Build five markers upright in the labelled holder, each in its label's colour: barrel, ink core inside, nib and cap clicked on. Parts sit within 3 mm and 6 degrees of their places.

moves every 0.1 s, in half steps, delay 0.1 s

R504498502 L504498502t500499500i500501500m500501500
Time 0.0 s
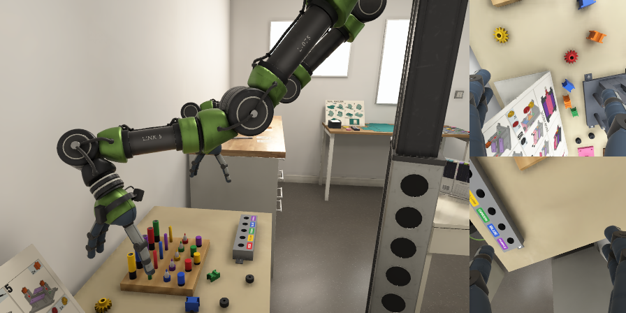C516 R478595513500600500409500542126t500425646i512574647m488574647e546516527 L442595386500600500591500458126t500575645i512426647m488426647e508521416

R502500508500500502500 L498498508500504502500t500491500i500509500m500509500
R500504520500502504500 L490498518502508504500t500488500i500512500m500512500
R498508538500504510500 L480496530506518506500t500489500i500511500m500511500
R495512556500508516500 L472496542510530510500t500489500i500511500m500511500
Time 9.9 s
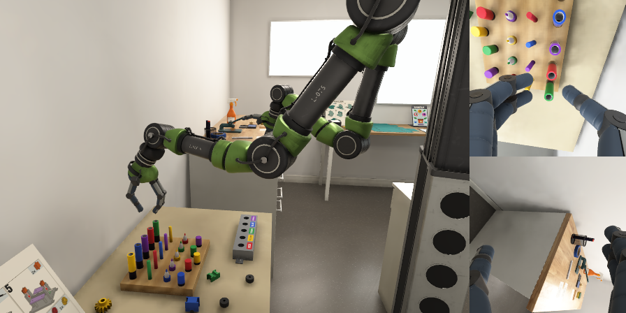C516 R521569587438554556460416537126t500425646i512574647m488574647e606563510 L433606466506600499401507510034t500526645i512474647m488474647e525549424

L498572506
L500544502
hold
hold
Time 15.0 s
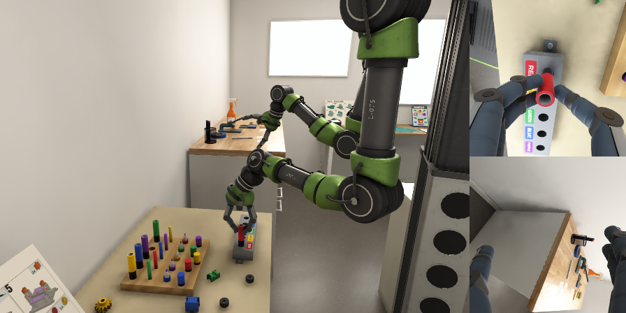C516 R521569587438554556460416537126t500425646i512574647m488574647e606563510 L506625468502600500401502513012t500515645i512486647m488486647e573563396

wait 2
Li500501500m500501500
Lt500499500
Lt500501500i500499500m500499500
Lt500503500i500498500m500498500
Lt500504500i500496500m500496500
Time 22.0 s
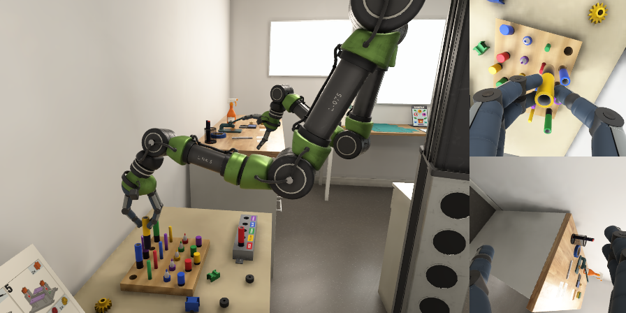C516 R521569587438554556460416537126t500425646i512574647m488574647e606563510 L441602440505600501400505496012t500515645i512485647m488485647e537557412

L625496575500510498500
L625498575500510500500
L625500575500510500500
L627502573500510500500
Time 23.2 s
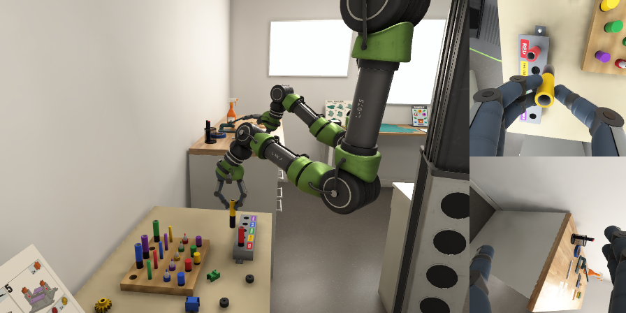C516 R522569587438554556460416537126t500425646i512574647m488574647e606563510 L501607477506600499401506512012t500515645i512485647m488485647e566563406

L526544512
L512524504502500498500
L504508500
hold
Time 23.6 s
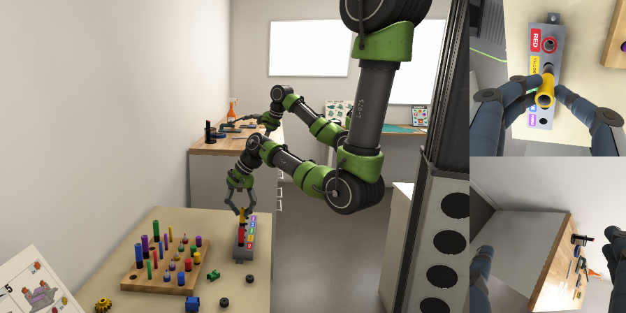C516 R521569587438554556460416537126t500425646i512574647m488574647e606563510 L507615480506600499401506513012t500515645i512485647m488485647e567563405

hold
hold
L502506498502500500500
L502516498504500500500
L502522496
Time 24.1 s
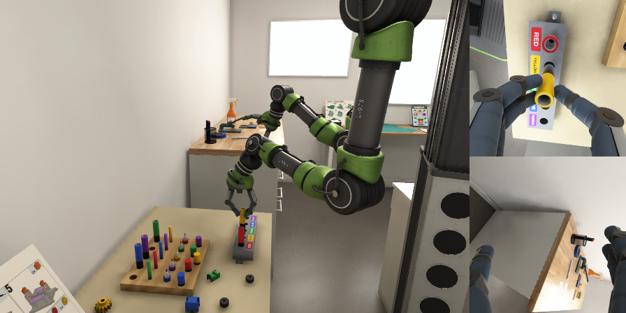C516 R522569587438554556460416537126t500425646i512574647m488574647e606563510 L507616481506600500401506513012t500515645i512485647m488485647e567563405

L500526496
L500530496
L500538498
L502540498
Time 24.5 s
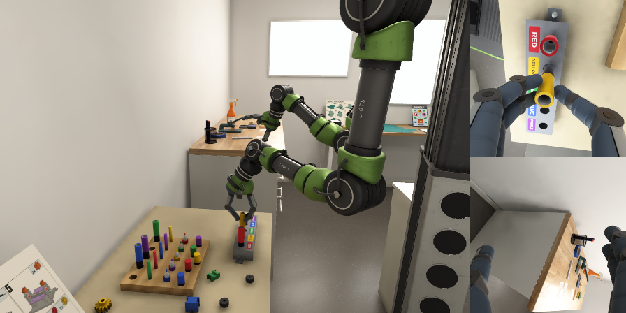C516 R522569587438554556460416537126t500425646i512574647m488574647e606563510 L507622480506600501401506513012t500515645i512485647m488485647e567563404

L502536498
L502524498
hold
hold
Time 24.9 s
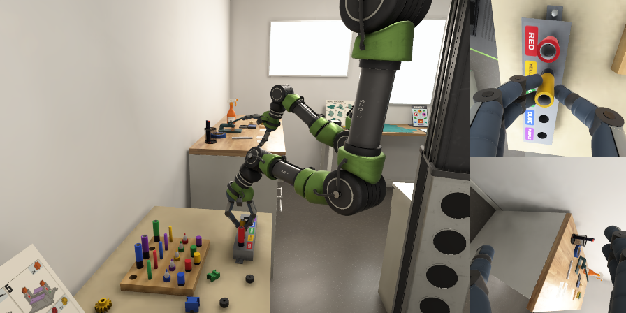C516 R521569587438554556460416537126t500425646i512574647m488574647e606563510 L507626480506600501401506513012t500515645i512485647m488485647e567563404

hold
Lt500499500i500502499m500502499
Li500501500m500501500
Lt500501500i500499500m500499500
Lt500502500i500497500m500497500
Lt500504500i500496500m500496500
Lt500505500i500495500m500495500
Lt500509500i500491500m500491500
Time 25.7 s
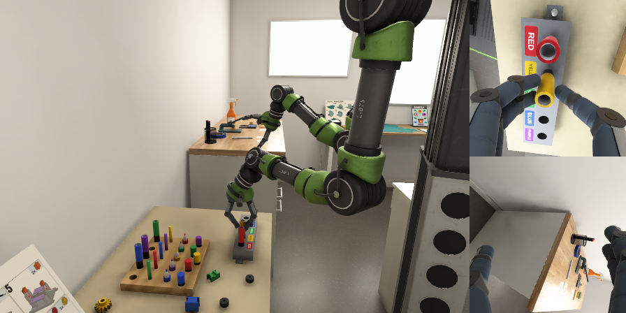C516 R521569587438554556460416537126t500425646i512574647m488574647e606563510 L507627480506600501401506513020t500519645i512482647m488482647e567563404

hold
hold
hold
Lt500501500
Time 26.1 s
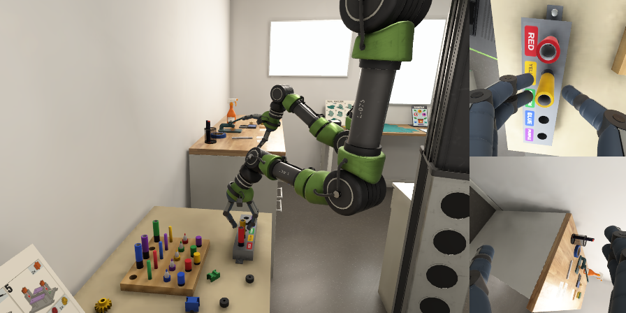C516 R521569587438554556460416537126t500425646i512574647m488574647e606563510 L507627480506600501401506513034t500526645i512475647m488475647e567563404

hold
L502494500
L502470498
L502440498
L502404498
L494384498
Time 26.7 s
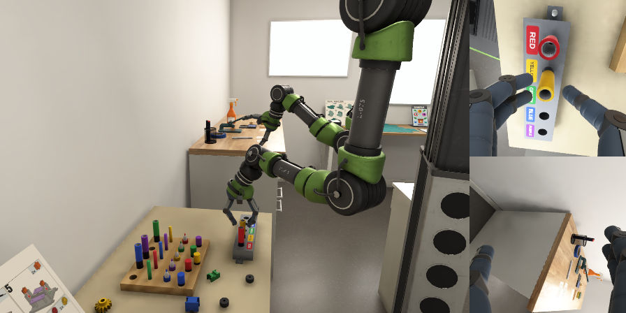C516 R521569587438554556460416537126t500425646i512574647m488574647e606563510 L507621480506600501401506513035t500526645i512474647m488475647e568564404

L456402498
L412438497
L374472499
L356490496498498500500
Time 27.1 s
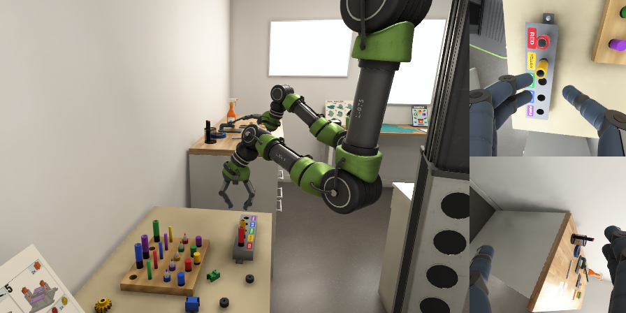C516 R522569587438554556460416537126t500425646i512574647m488574647e606563510 L499607480506600501401506513035t500526645i512474647m488474647e563563410

L350496496
L350498496
L352498494498498502500
L352500494
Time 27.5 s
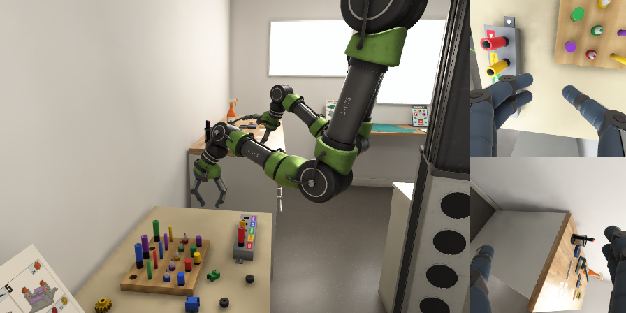C516 R521569588438554556460416537126t500425646i512574647m488574647e606563510 L478606480507600501401507513035t500526645i512474647m488474647e553561418

L352506496
L352512496
L360526496
L372538497500498502500
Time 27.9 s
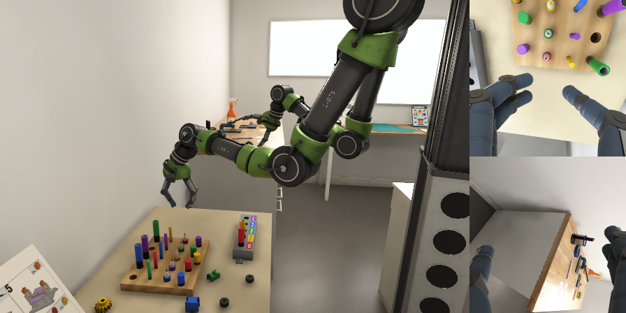C516 R522569587438554556460416537126t500425646i512574647m488574647e606563510 L453607480507600500401507512035t500526645i512474647m488474647e536554426

L404550497
L436552497
L470540498
hold
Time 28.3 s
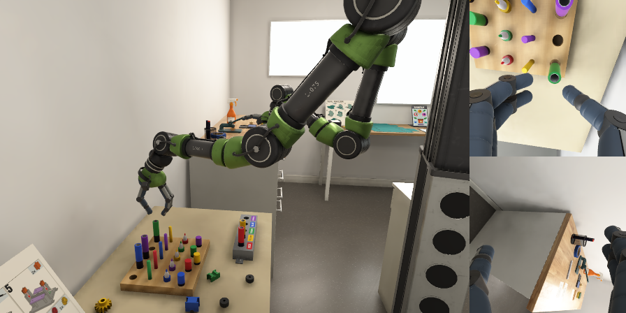C516 R521569587438554556460416537126t500425646i512574647m488574647e606563510 L434616480507600499401507511035t500526645i512474647m488474647e519543432

hold
hold
hold
hold
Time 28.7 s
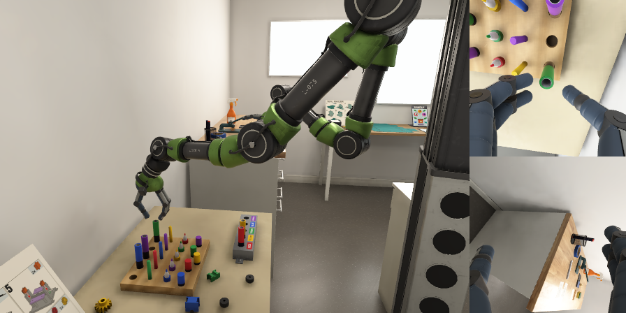C516 R522569587438554556460416537126t500425646i512574647m488574647e606563510 L433617479506600500401506511035t500526645i512474647m488474647e519542433

L502522498t500492500i500509500m500509500
L500544498500502502500t500488500i500512500m500512500
L502554498t500488500i500512500m500512500
L502548498t500498499i500502499m500502499
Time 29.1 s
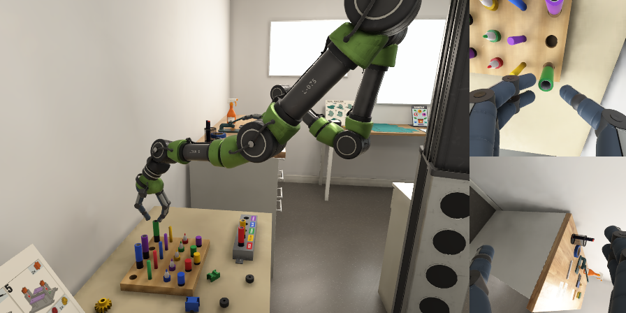C516 R521569587438554556460416537126t500425646i512574647m488574647e606563510 L433622480506600499401506511019t500518645i512482647m488482647e518541434

L504532498t500497499i500503499m500503499
Lt500497499i500503499m500503499
hold
hold
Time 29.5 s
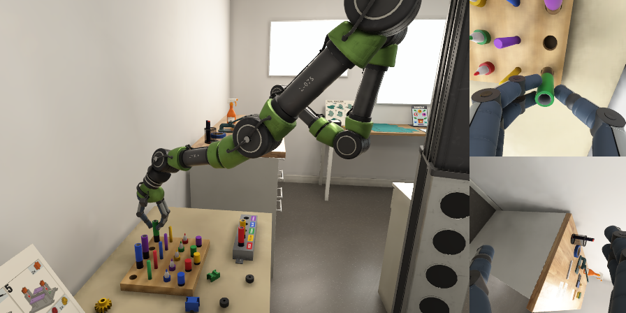C516 R521569587438554556460416537126t500425646i512574647m488574647e606563510 L433627480506600499401506512013t500515645i512485646m488485646e516540434

hold
hold
L502474498
L502446498
L502406498
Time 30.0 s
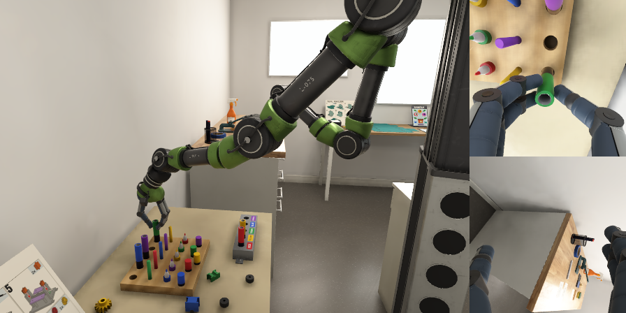C516 R521569587438554556460416537126t500425646i512574647m488574647e606563510 L433626480506600499401506512012t500515645i512486646m488486646e517540434

L508382500
L536382504
L568398509
L602430515
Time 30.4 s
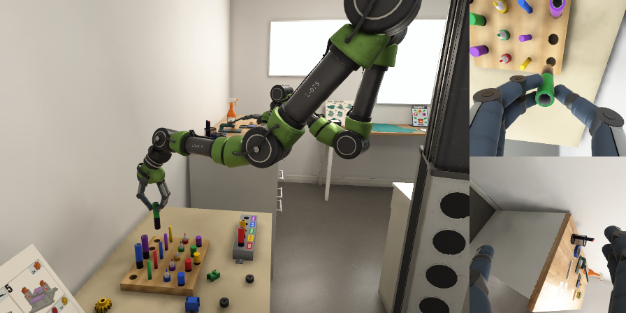C516 R521569587438554556460416537126t500425646i512574647m488574647e606563510 L437606480505600500401505512012t500515645i512486646m488486646e525547431

L624458519
L638480522
L642492522
L642498522500502498500
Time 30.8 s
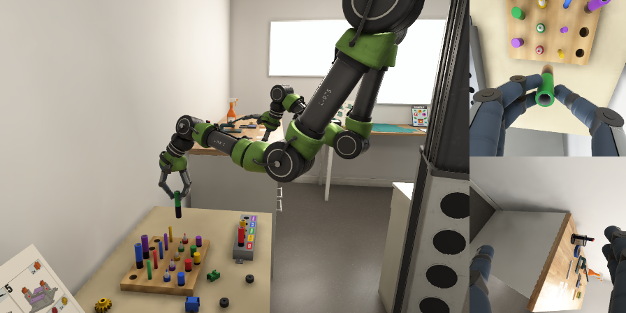C516 R522569587438554556460416537126t500425646i512574647m488574647e606563510 L458601484505600500401505512012t500515645i512486646m488486646e539555427

L640500522
L640504522
L640508522
L640516522500502500500
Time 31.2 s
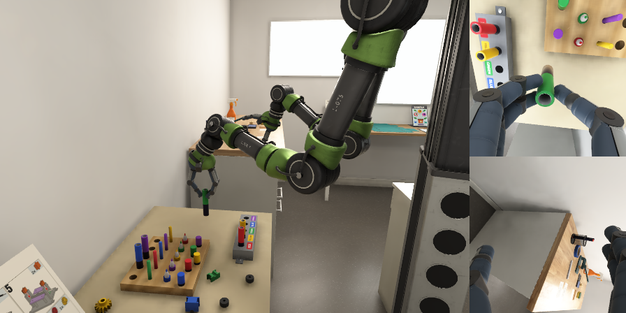C516 R521569587438554556460416537126t500425646i512574647m488574647e606563510 L481601488505600500401505513012t500515645i512486646m488486646e552560421

L636524522
L628540519
L614554517
L582562511
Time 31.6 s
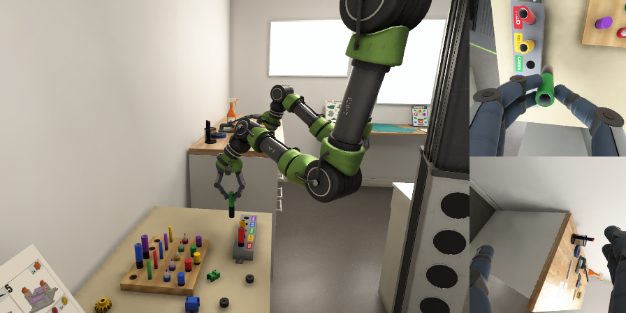C516 R522569587438554556460416537126t500425646i512574647m488574647e606563510 L500606491504600500401504513012t500515645i512486646m488486646e559562417

L552562507
L526544500
hold
L504508498
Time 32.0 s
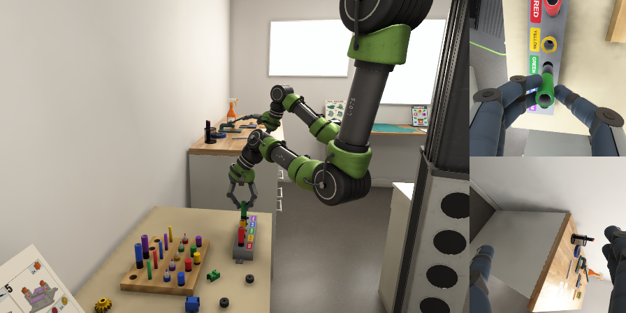C516 R521569587438554556460416537126t500425646i512574647m488574647e606563510 L509615492505600499401505513012t500515645i512486646m488486646e563563413

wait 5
L500498498
hold
hold
L502506498500500502500
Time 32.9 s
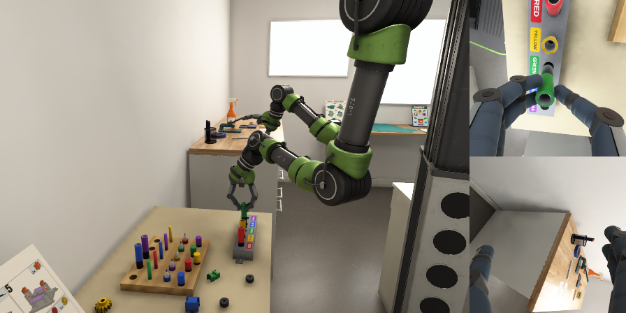C516 R522569587438554556460416537126t500425646i512574647m488574647e606563510 L509616492505600500401505513012t500515645i512486646m488486646e563563413

L502514496498500504500
L502520496
L502524496
L500532498
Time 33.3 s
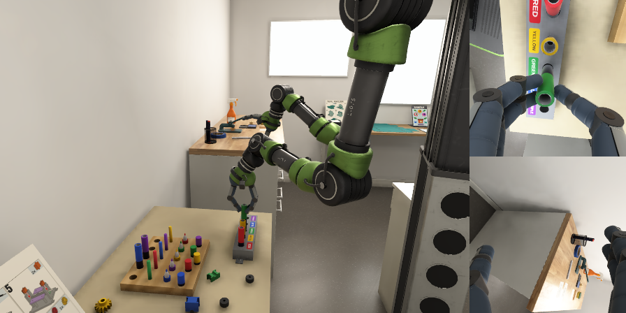C516 R522569587438554556460416537126t500425646i512574647m488574647e606563510 L509618492504600499401504513012t500515645i512486646m488486646e563563413

L500538498
L500540498
L502534498
L502524498
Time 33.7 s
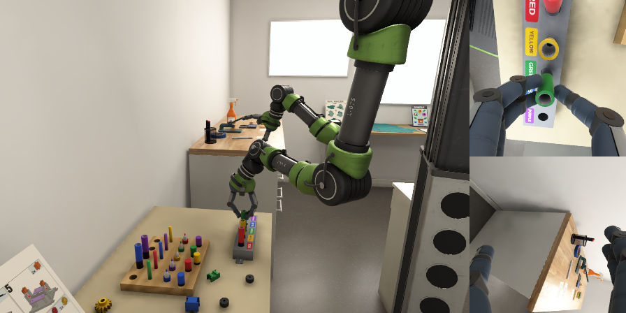C516 R522569587438554556460416537126t500425646i512574647m488574647e606563510 L509624492504600498401504513012t500515645i512486646m488486646e563563413

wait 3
Lm500501500
Lt500499500i500501500
Lt500501500i500499500m500499500
Lt500502500i500498500m500498500
Lt500504500i500496500m500496500
Lt500505500i500495500m500495500
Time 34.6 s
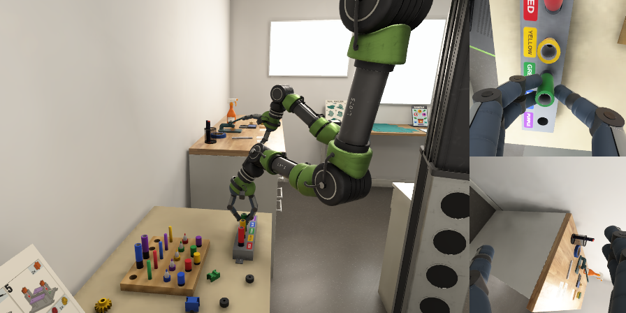C516 R522569587438554556460416537126t500425646i512574647m488574647e606563510 L509626492503600499401504513014t500516645i512485647m488485647e563563414

Lt500509500i500491500m500491500
Lm500492500
hold
hold
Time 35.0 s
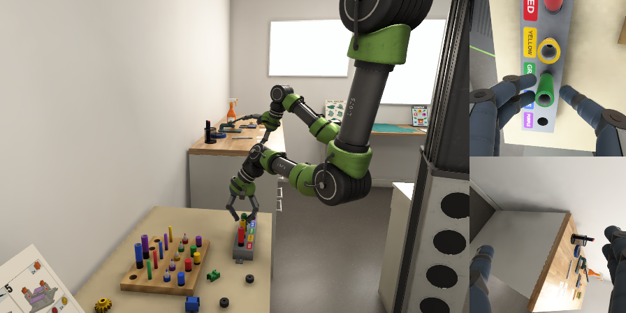C516 R522569587438554556460416537126t500425646i512574647m488574647e606563510 L509626492503600499401504513031t500525645i512476647m488476647e563563414

Lt500501500
hold
L500492498
L500470498
L498444496
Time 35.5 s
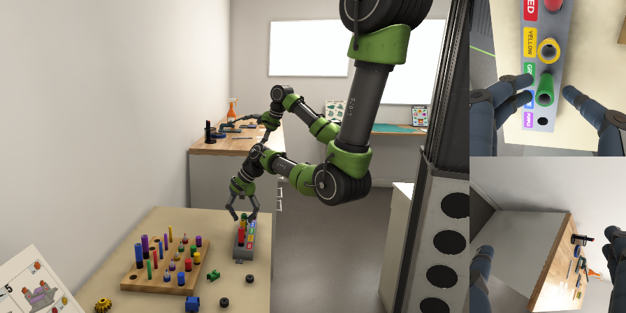C516 R521569587438554556460416537126t500425646i512574647m488574647e606563510 L509625492503600499401504513034t500526645i512475647m488475647e563563413

L488422490
L470414480
L438434459
L407462441500498500500
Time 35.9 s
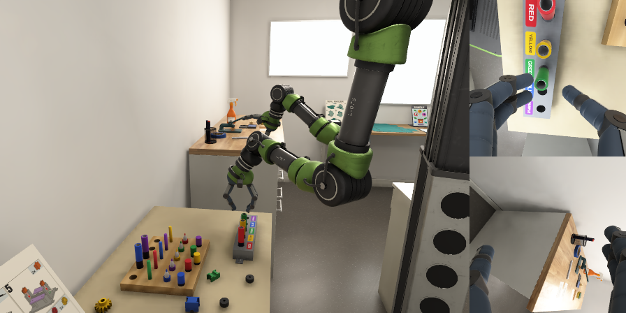C516 R522569587438554556460416537126t500425646i512574647m488574647e606563510 L504613490503600499401503513034t500526645i512475647m488475647e563563413

L385486427500496498500
L377496421500494498500
L375498421500494500500
L375500419500494500500
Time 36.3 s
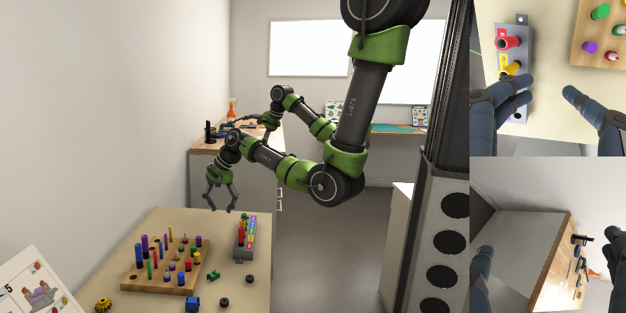C516 R521569587438554556460416537126t500425646i512574647m488574647e606563510 L487611479505600499401505511034t500526645i512475647m488475647e560562413

L375498421500494500500
L375498421500494500500
L375500421500494500500
L375502419500494502500
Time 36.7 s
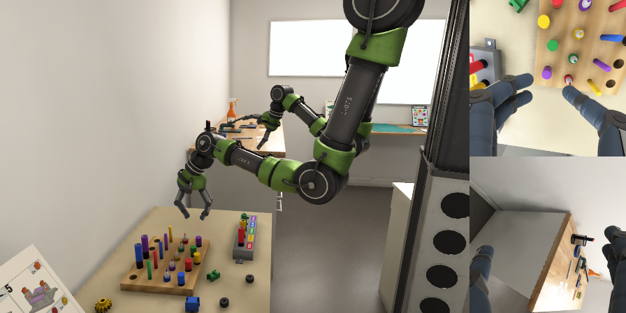C516 R522569587438554556460416537126t500425646i512574647m488574647e606563510 L464611465506600499400506507034t500526645i512475647m488475647e549560415

L375504419500494500500
L375506421500494500500
L377510423500494500500
L385514427
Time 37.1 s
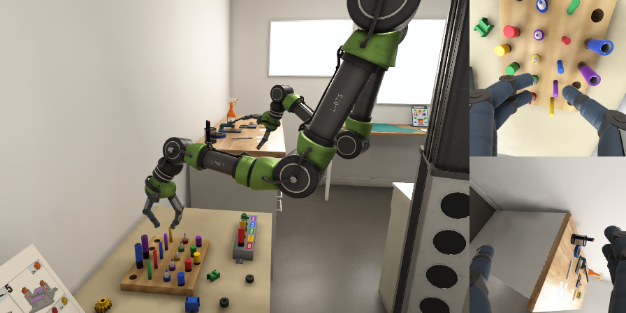C516 R521569587438554556460416537126t500425646i512574647m488574647e606563510 L446612454507600500400507505034t500526645i512475647m488475647e540558416

L407522439500496502500
L432528455
L462522474
hold
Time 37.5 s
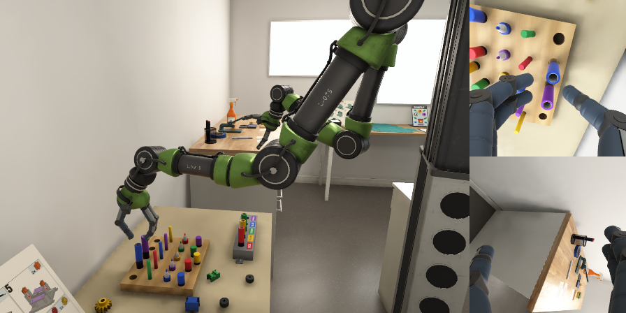C516 R521569587438554556460416537126t500425646i512574647m488574647e606563510 L430617444506600500400506502034t500526645i512475647m488475647e526551416

hold
hold
hold
hold
hold
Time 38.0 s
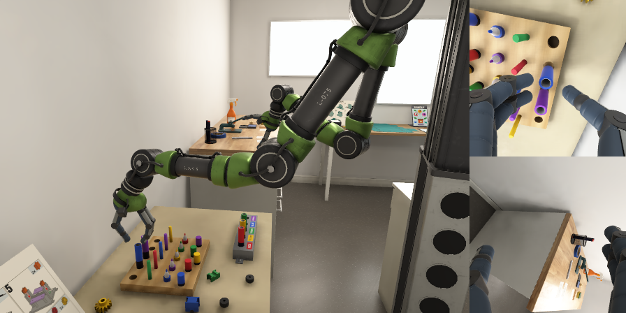C516 R521569587438554556460416537126t500425646i512574647m488574647e606563510 L429617443506600500400506502034t500526645i512475647m488475647e525551416

hold
L502500500
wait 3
L502522500t500492500i500508500m500508500
L504544498t500488500i500512500m500512500
L504556498t500488500i500512500m500512500
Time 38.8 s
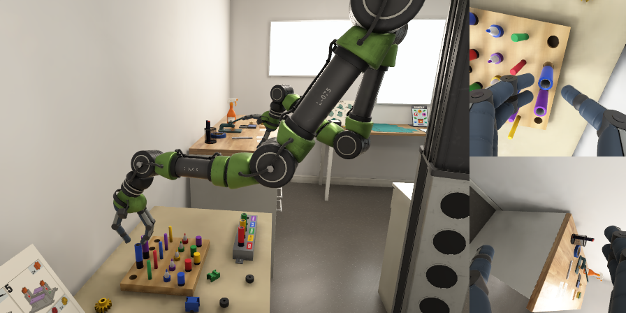C516 R521569587438554556460416537126t500425646i512574647m488574647e606563510 L429621444506600500400506502023t500520645i512480647m488480647e525551416

L502548498t500498499i500502499m500502499
L502530500t500497499i500503499m500503499
Lt500497499i500503499m500503499
hold
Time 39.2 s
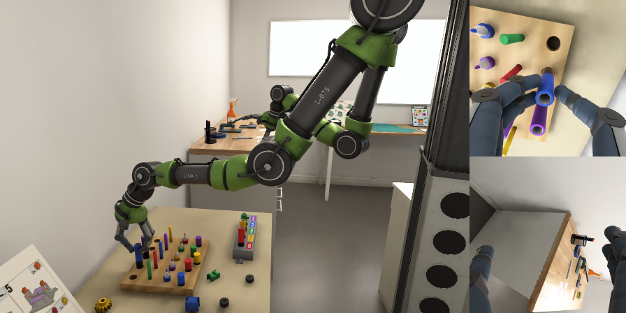C516 R521569587438554556460416537126t500425646i512574647m488574647e606563510 L429627444506600500400506502013t500515645i512486646m488485646e524550416

L502500498
L502500498
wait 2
L502474500
L502446500
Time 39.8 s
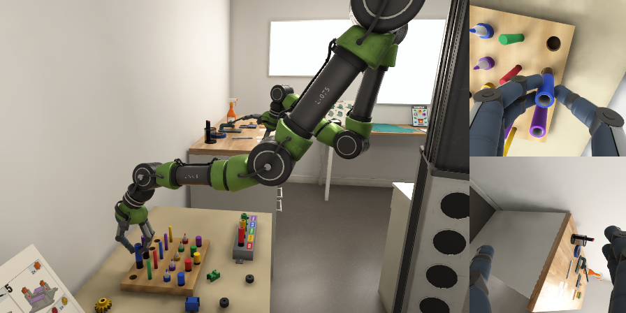C516 R521569587438554556460416537126t500425646i512574647m488574647e606563510 L429627444506600500400506502012t500515645i512486646m488486646e524550416

L502408500
L508386504
L534390522
L566410545500502498500
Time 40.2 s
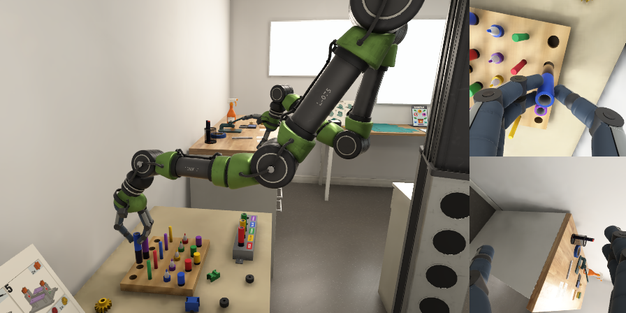C516 R521569587438554556460416537126t500425646i512574647m488574647e606563510 L430613444505600500400505502012t500515645i512486646m488486646e527552416

L591438565
L605458575500504498500
L611474581500504500500
L613482583500506500500
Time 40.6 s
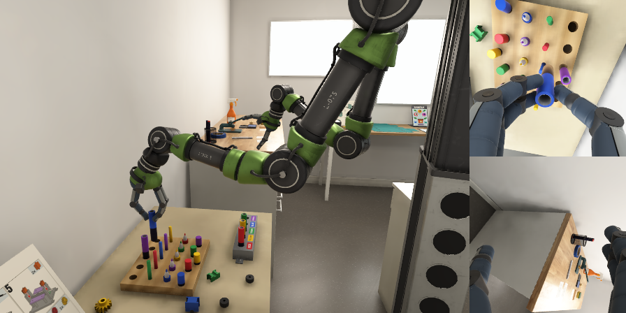C516 R521569587438554556460416537126t500425646i512574647m488574647e606563510 L444603454506600500400506504012t500515645i512486646m488486646e537556417

L613488581
L613492581500504498500
L613496581500504498500
L613498581500506498500
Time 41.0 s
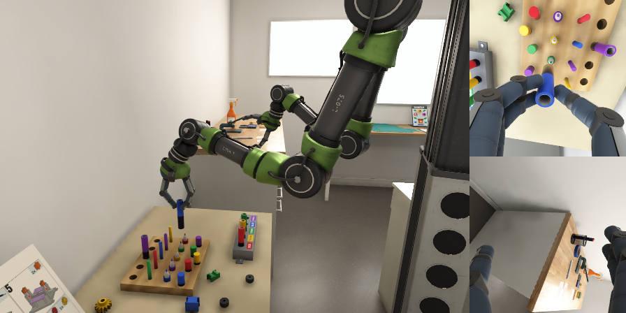C516 R522569587438554556460416537126t500425646i512574647m488574647e606563510 L462601468505600499400505506012t500515645i512486646m488486646e547559418

L613500583
L615504581500504500500
L613506581500504500500
L613510581502506500500
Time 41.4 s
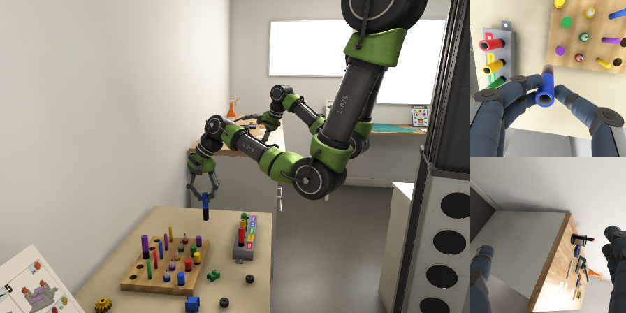C516 R521569587438554556460416537126t500425646i512574647m488574647e606563510 L481601482505600499401506509012t500515645i512486646m488486646e554560419

L611516581
L611524579500504498500
L605538575500504498500
L595550567
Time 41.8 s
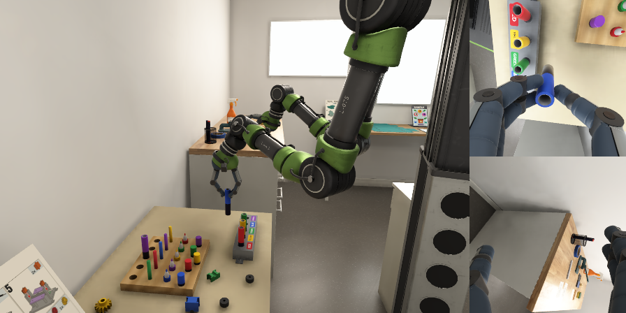C516 R522569587438554556460416537126t500425646i512574647m488574647e606563510 L499604496505600499401505512012t500515645i512486646m488486646e558561421

L571558549
L546558531
L524540514
L510522504
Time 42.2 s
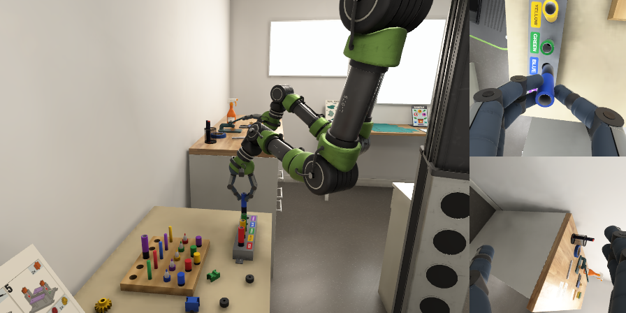C516 R522569588438554556460416537126t500425646i512574647m488574647e606563510 L510612504506600498401506513012t500515645i512486646m488486646e559560423

hold
hold
hold
hold
hold
